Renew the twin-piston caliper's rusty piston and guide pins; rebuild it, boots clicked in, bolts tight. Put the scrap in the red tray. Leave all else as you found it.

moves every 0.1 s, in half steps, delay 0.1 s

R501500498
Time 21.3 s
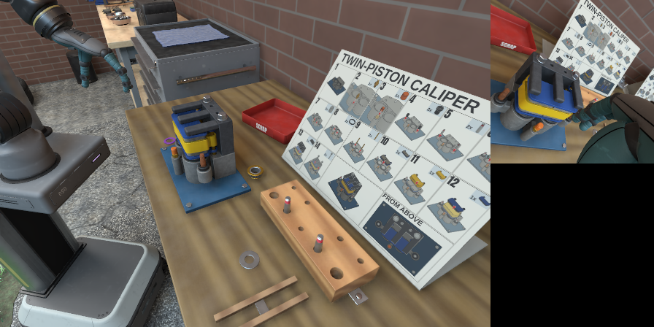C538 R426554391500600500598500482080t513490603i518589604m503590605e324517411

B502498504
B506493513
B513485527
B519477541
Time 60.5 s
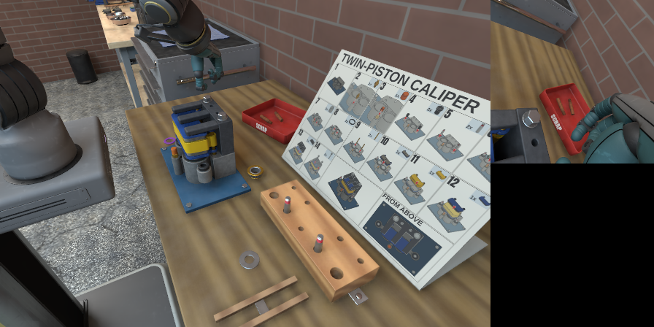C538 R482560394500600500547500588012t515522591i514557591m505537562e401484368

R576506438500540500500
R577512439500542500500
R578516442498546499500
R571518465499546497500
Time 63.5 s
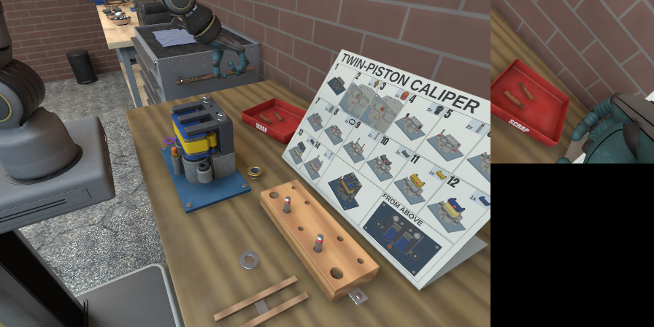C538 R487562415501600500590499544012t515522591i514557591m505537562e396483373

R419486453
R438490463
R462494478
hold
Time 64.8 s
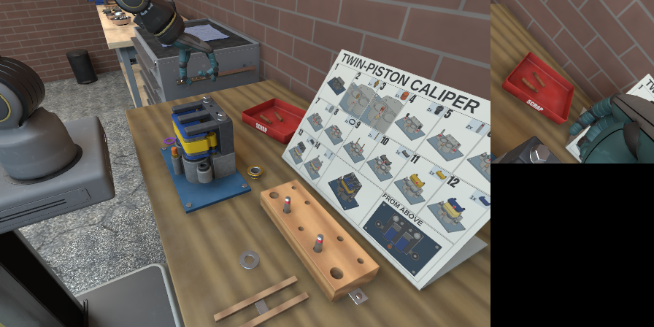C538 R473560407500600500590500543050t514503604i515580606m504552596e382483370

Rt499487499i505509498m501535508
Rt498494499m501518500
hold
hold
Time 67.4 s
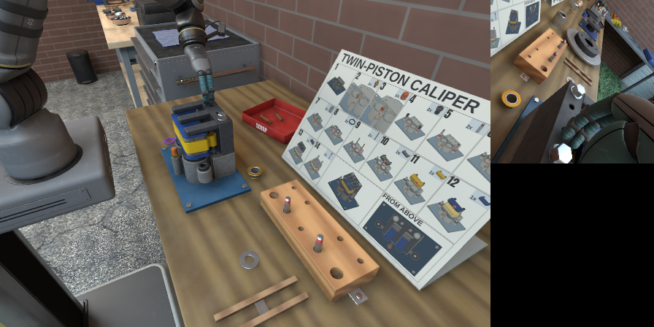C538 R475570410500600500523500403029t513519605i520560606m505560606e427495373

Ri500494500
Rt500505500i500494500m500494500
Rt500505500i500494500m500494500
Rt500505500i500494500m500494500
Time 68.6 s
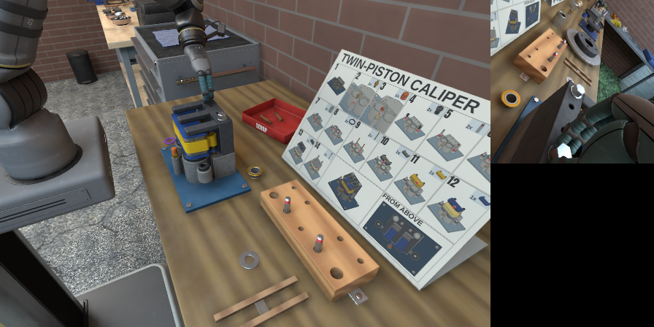C538 R475570409500600500524500403010t511528604i521549605m508552606e427495372

R502500501500466500500i496487495
R502500501502458501500t509530485m495481490
R500500500502452501500
R502500501502448501500e462478482
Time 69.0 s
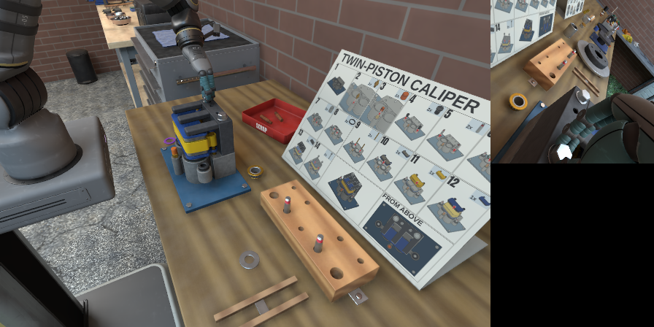C538 R475570409500600500540500408009t509528604i520548605m509552606e423492371

R502500501500448500500t511530485i498486494m495480489
R502500501500460500500
hold
Rt510530485m500483490
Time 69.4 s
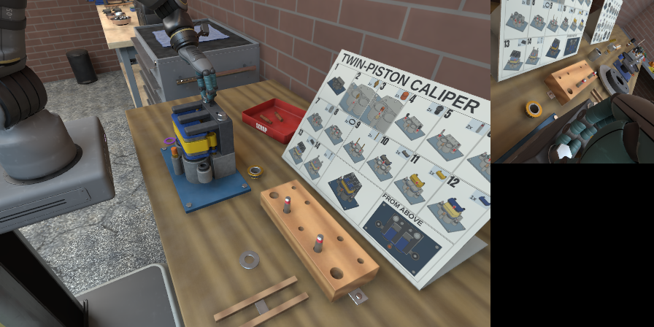C538 R474570409500600500562500421008t511528604i521549605m504550606e417489369

R504500500502496501500i496484493m501490495
hold
Rt508529485i494480491m502505504
hold
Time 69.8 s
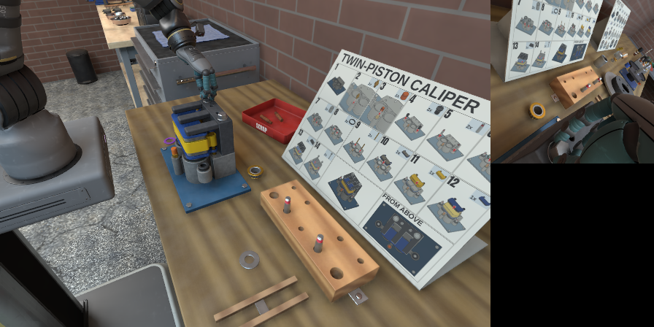C538 R474570409500600500564500423001t513530604i523550606m504537599e416489369

R508502502500496500500t508527486i493481491m501506504
R508502502500464500500t508525488i491483492
R510500503503422499500t508522489i493485493m500506504e413468497
R506500501502396501500t506521490i500483494m501510506e353460538
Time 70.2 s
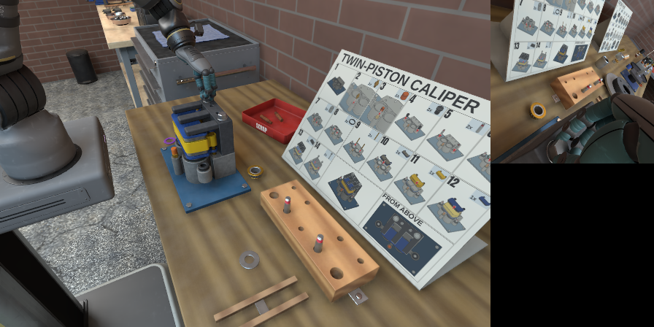C538 R474570410500600500570500429001t516531604i515553606m504536598e412487369

R505504498500390500500t502520491i504483494m501515508e329470580
R508504502498394499500i499479491m501513507
R509502505499402497500t503519491m501511506
R509500505502408496500i495483493m501509505
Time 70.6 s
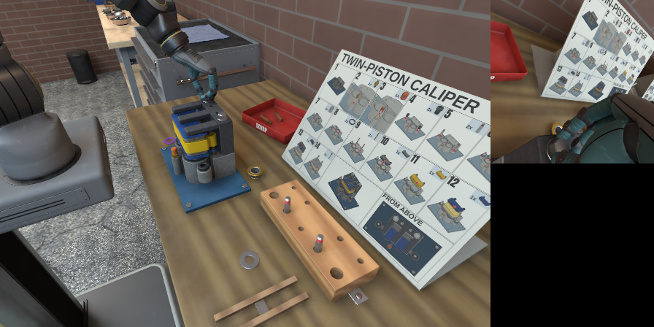C538 R474570409498600500597502476003t513532603i524551606m505543603e390483379

R506498505502414496500t508518492i492485494m500499500
R506498505502418496500i491484493
R506498505501420498500i493484493
R506500505501420498500
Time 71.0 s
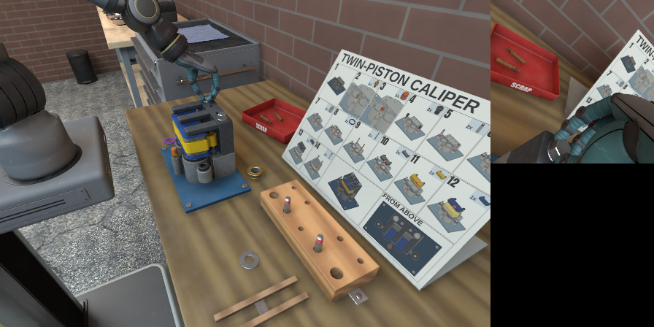C538 R474570409499600500598501521004t512532603i522552606m504544604e388483375

R503500506500422500500t508518492i496483493m501502500
R503500506500422500500
R503500508500412500500
R503500508503390499500
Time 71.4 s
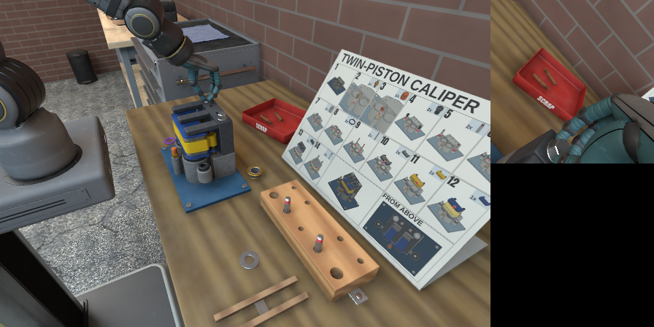C538 R475570408499600499582501557004t513531603i522552606m505544604e392483371

R502500510503366499500
R500500509503350499500
R498500508503342499500
R496500507502340501500
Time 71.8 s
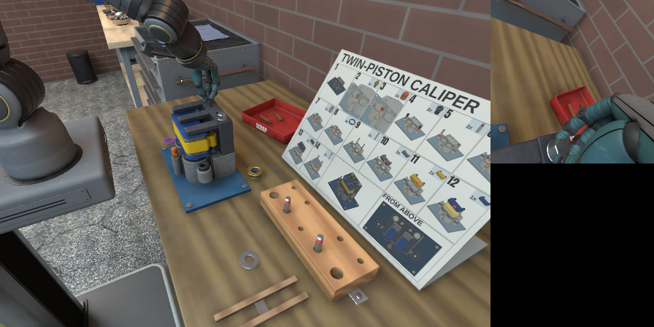C538 R475570409500600499529501596004t513531603i522552606m505544603e406485372

R495500506502338501500t508518492i495481492m501502501
R493500505501338503500
R492500503501338503500
R493500501501338503500
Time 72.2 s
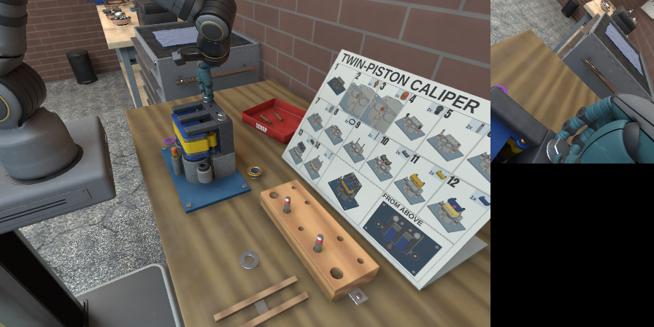C538 R476570410501600500449501586004t513531603i523552606m505544603e423492375

R492500498499340502500i494481492m500503502
R493500496499340502500
R494500495499358502500i495483493m501504502
R495500493499400502500
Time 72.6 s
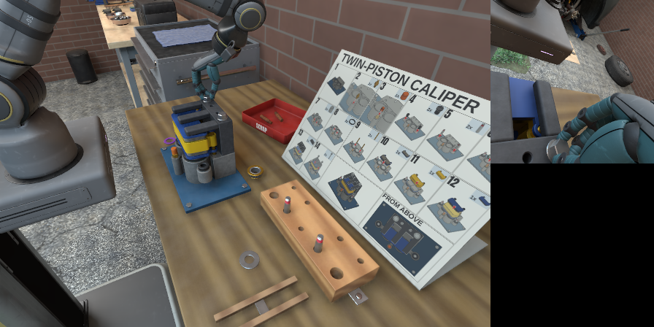C538 R475570410501600501402501520005t515530604i519553606m504542603e432500381

Rt505519492i499483494m501507503
hold
R498500490t503519492i498482493
Ri497480492
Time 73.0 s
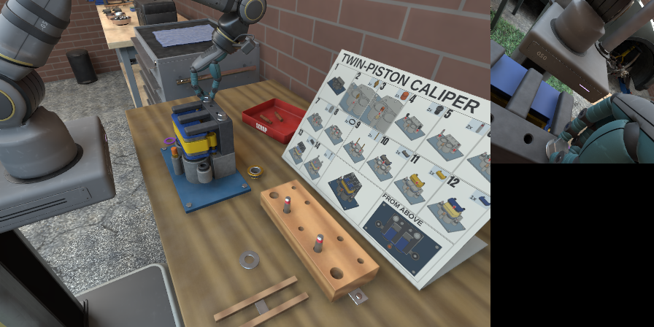C538 R475570411501600501401501487005t516530604i520553606m505543603e433501383

hold
Rt503512496i497488496m500503501
Rt502502499i498499499m500499499
Rt503499500i498502500
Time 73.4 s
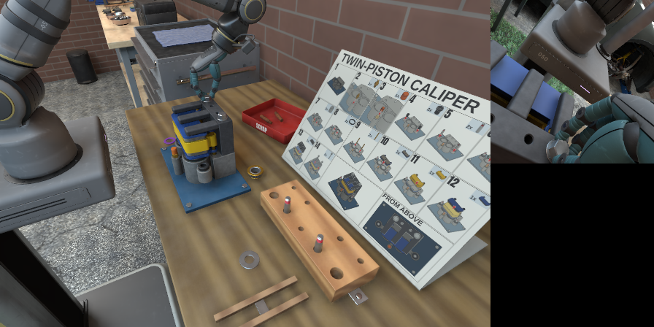C538 R475570411500600501401501487006t513530604i522551606m505546604e433502383

Rt503499500i499503500m500500499
Rt503499500i499503500m500501500
Rt502498500i500503500m500503500
Rt501493500i500507500m500512501
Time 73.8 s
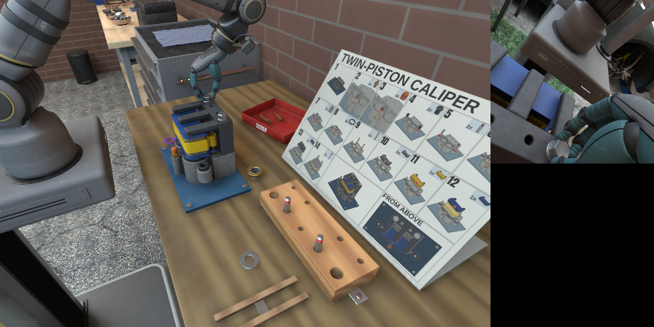C538 R475570410501600501401501487011t514527604i521555606m504545604e433501383

Rt500490500i500506500m501517501
Rt499491500i499504500m501518501
Rt498496501m501509501
Rm500501501
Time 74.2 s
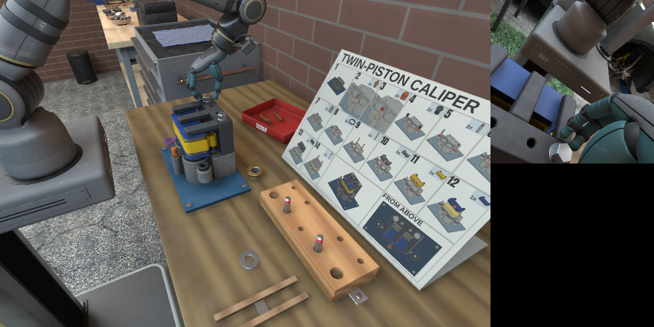C538 R475570409500600501401500487031t514518604i520561606m505562605e433501383

Rt499501500
R500500500499516502500m500497500
R500500500500558500500
R501500498500602500500
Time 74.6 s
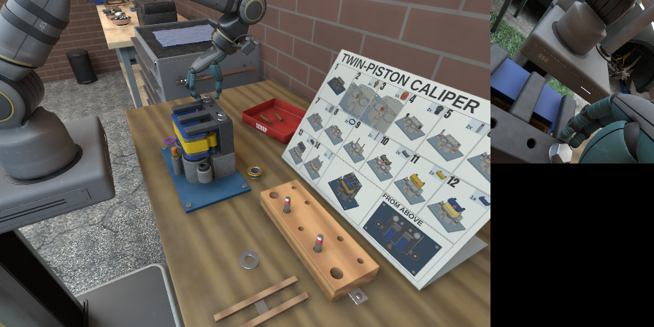C538 R475570410500600500401500490030t513518604i520561606m505561605e433501382

R501500498500636500500
R501498498502652501500
R501498498502658501500
R501498498502660501500
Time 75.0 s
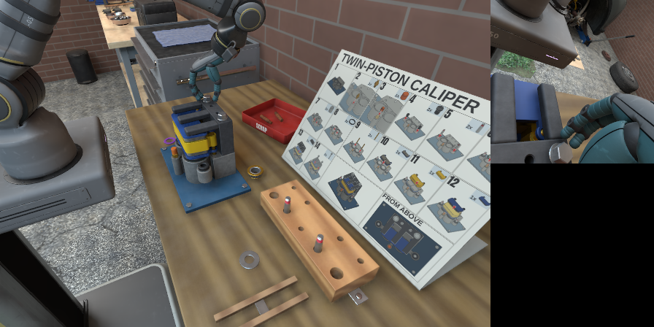C538 R475570410501600500415501553030t513518604i520561606m505560605e427495376

R501498498501658503500
R501498498501658503500
R501498498502658501500
R501498498500660500500
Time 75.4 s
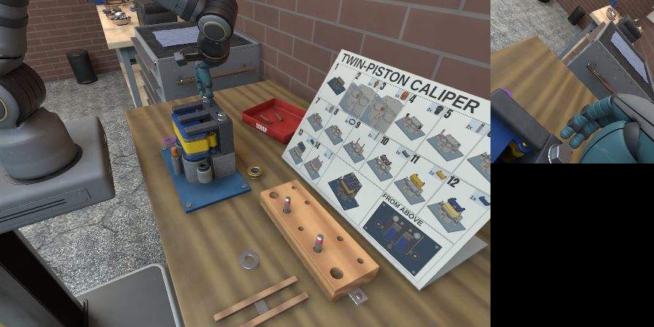C538 R475570410500600500482500598030t513518604i520561606m505560605e412487372

R501500498500660500500
R499500497500650500500
R501500498500630500500
R501498498501608498500
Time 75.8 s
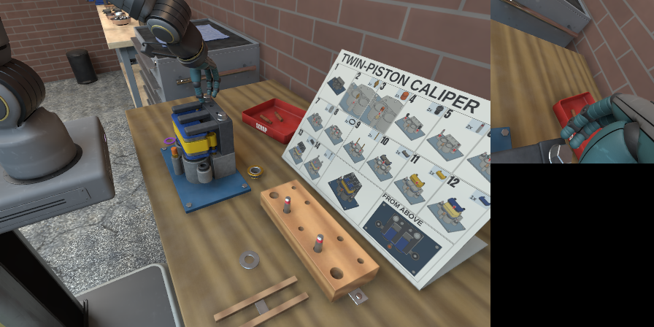C538 R474571409499600499560501580030t513518604i520561606m505560605e395483371

R504496500501594498500
R504496502502588496500e460500529
R505496503502586496500
R504498502501586498500e465508563
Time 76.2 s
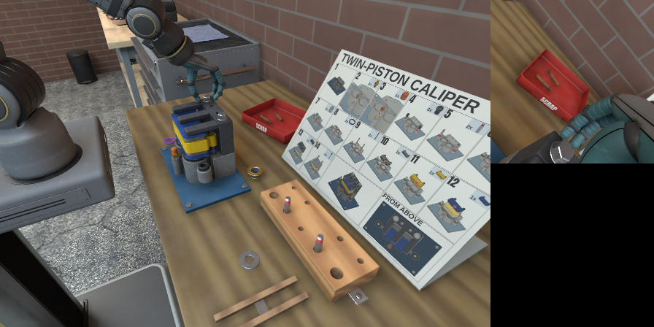C538 R474570409499600499591501542029t513518604i520561606m505560605e389483374

R504500502501588498500
R504500502501602498500e468522599
R503500499500622500500
R503502499500640500500
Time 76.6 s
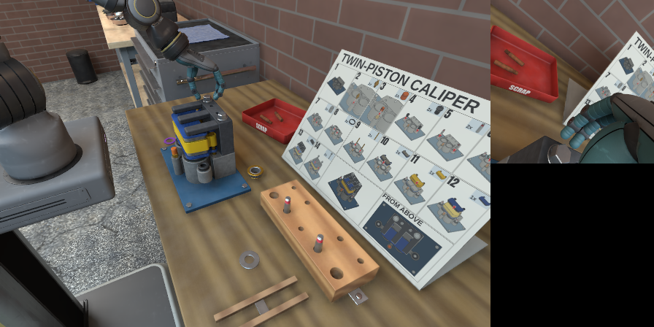C538 R475569410500600500600500496029t513518604i520561606m505560605e384485387

R501506498500652500500
R500510500500656500500
R499510502500658500500
R499508502501658503500
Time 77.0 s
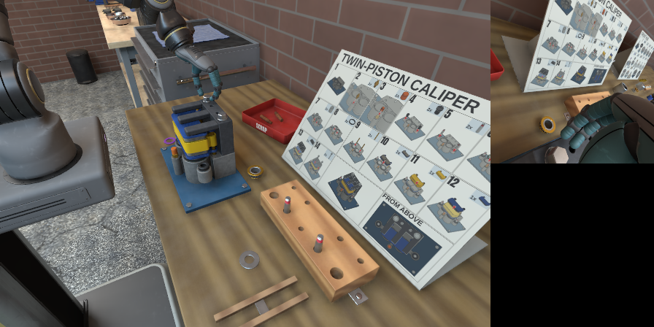C538 R475569409501600500568500427029t513518604i520561606m505560605e385496409

R498506499501656503500
R498504499501624503500
R498504499501580503500
hold
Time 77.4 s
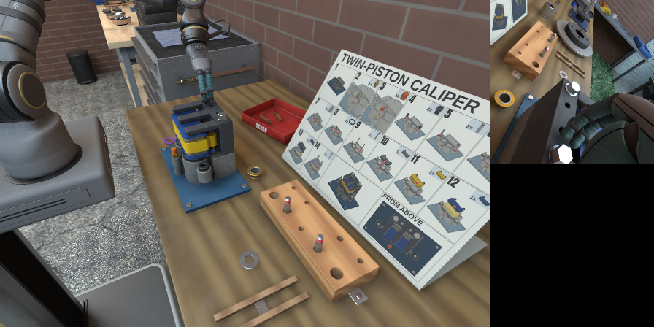C538 R475570410501600500499500400029t513518604i520561606m505560605e398509421

hold
R501498498
hold
hold
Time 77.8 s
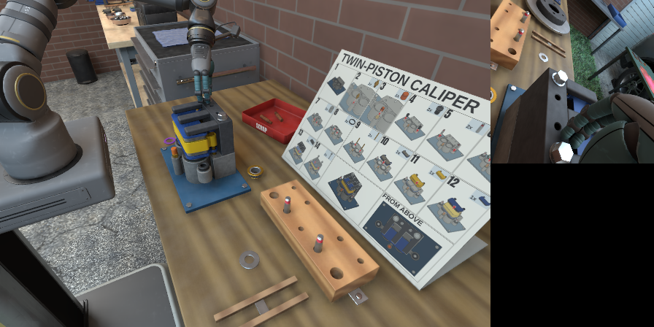C538 R475570410500600500488500401029t513518604i520561606m505560605e399510421

R501498498500522500500
R501498498500552500500
R501500498500580500500e566530503
R504500497500596500500
R502500496499582502500
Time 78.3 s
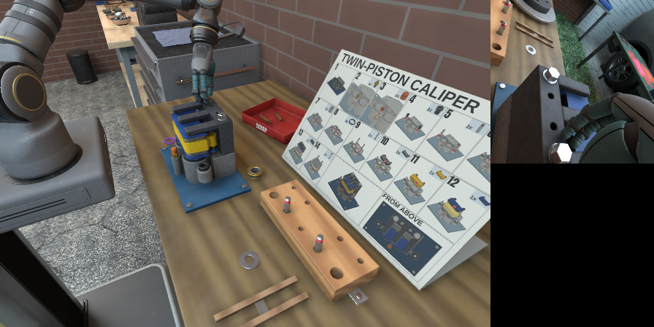C538 R475570410500600500464500407029t513518604i520561606m505560605e407513422

hold
hold
hold
hold
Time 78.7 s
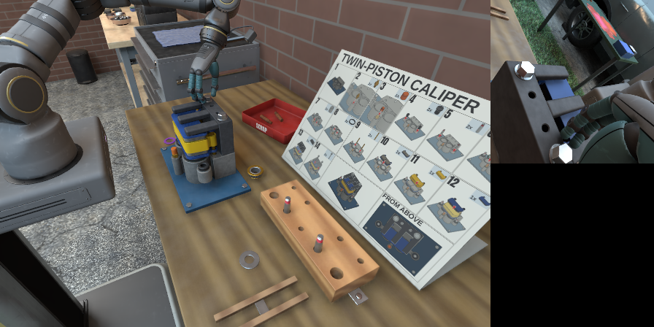C538 R475570409500600500438500421029t513518604i520561606m505560605e412516422

hold
Rt500503500i500495499m500496500
Rt500504500i500494500m500495500
Ri500494500m500495500
Rt500504500i500495500m500495500
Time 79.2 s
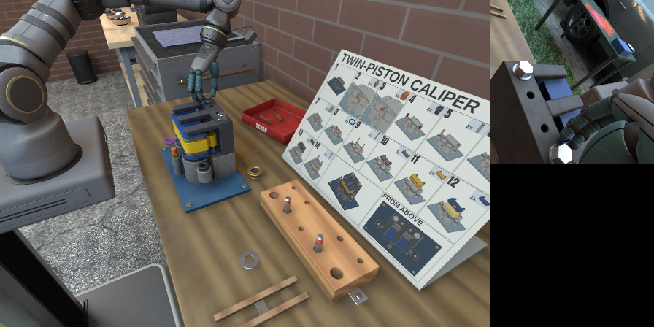C538 R475570409500600500438500422023t513521604i520556605m505557605e412516422

Rt500504500i500494500m500495500
Ri500494500m500495500
Rt500504500i500494500m500495500
Rt500504500i500500499m500497500
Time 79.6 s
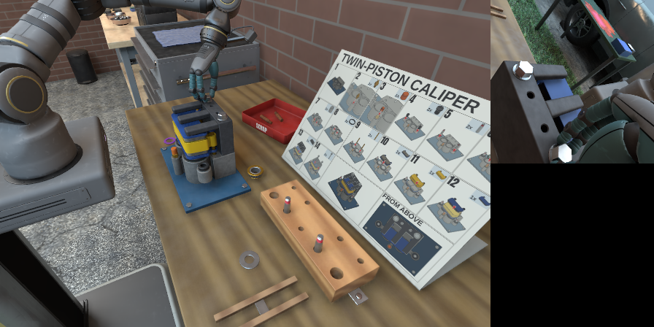C538 R475570409500600500438500422014t513525604i520551606m505552605e412515422

R502500501t500502500m500500499
Rt500505498i499495498m500497498
Rt501511497i499491498m500493497
Rt501511497i498490498
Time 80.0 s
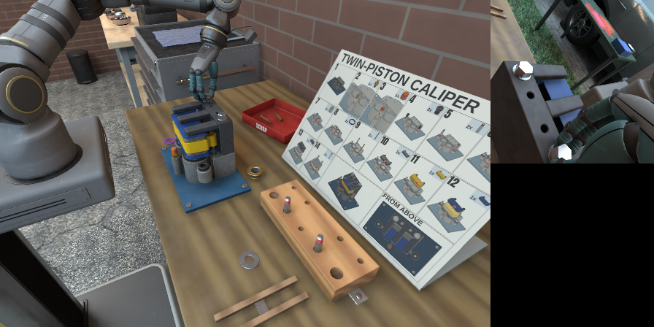C538 R475570409500600500438500421012t513526604i520551605m505552605e412516422

R503500499500486500500t501511496m499491496
R503500499501442498500t501513496i498491497m499490496
R502500501501394498500t501515494i498490496m499490495e417456499
R500498500501358498500t501515495m500489495
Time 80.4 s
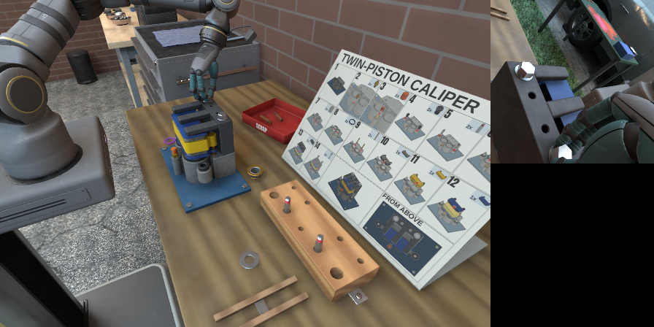C538 R475570409500600500448500414010t513527604i520548605m505552606e407514422

R500498500500338500500i498492497
R500498500500332500500e378410436
R500498500497328501500
R500498500497328501500
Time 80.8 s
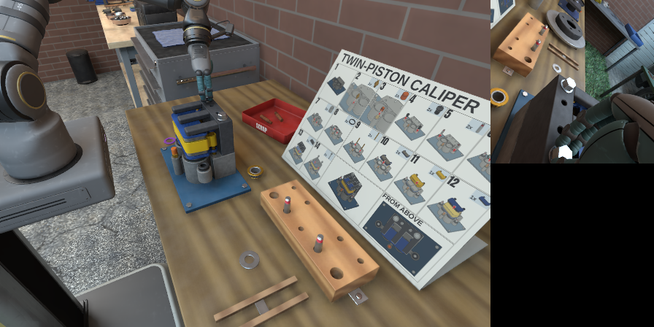C538 R475570409501600501526501403010t513527604i520547605m505552606e389501415

R498498499497328501500t501516494
R498498499498330499500
R498502499500338500500
R496508498500360500500e522448351
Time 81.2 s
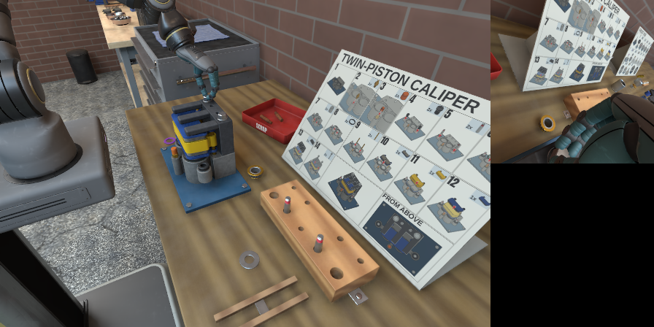C538 R475568410501600500591500458003t515530603i519544604m505548604e382487393

R497514496499382502500i499495498m500493497e532468383
R497514496497400501500e532484413
R498514495497410501500
R498514495497414501500
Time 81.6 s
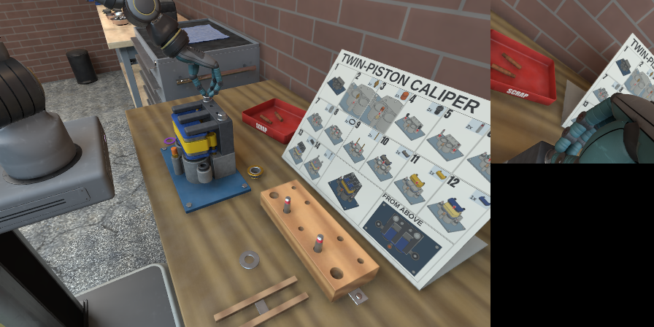C538 R475568410500600501598500520003t515531603i519543604m506549604e386483377

R499514493497414501500
R501514494498414499500
R501514494500408500500
R503514495500386500500
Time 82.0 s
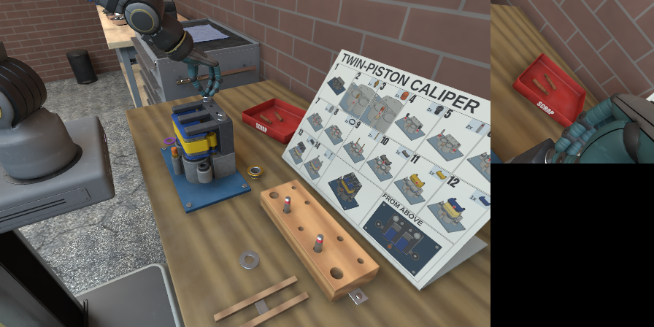C538 R475568410500600500580500560003t515531603i519544604m506549605e391483372

R503514495500362500500
R505514496500344500500
R505514496501334498500
R505514496501330498500
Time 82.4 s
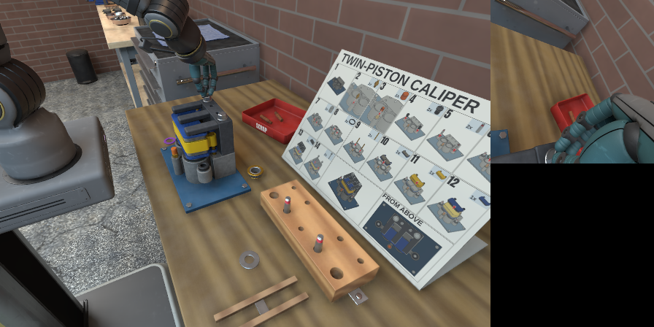C538 R474568410500600500524500597003t515531603i519543604m506549605e406485371

R505514496500328500500
R506514497500328500500
R506514497499330502500
R505514498500330500500
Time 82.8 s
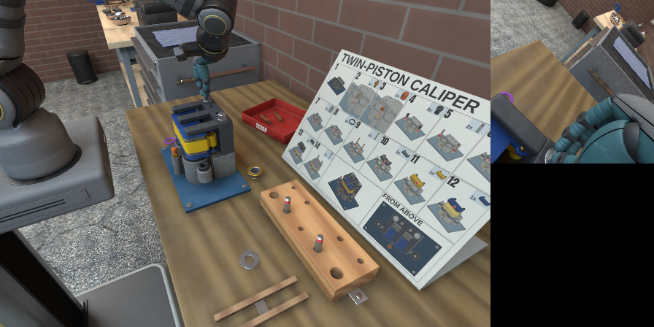C538 R474568409501600500440501580003t515531603i519543604m506549605e424493373

R507514499500330500500
R506514501500330500500
R506514501499340502500
R505514503499382502500
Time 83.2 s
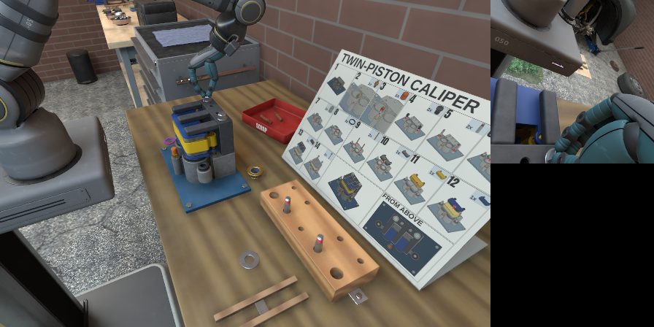C538 R474568409501600500400501505003t514531603i519543604m506549605e433501380

hold
hold
hold
hold
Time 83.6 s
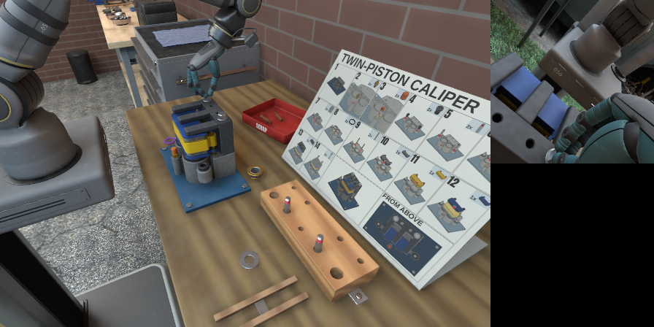C538 R475568409501600500406501466003t514531603i519543604m506549605e434502382

hold
Rt500512496
Rt499506498i500501500m499498498
Rt499495501i501510501m500506500
Rt498488502i502516502m500511501
Rt498486502i502517502m500512501
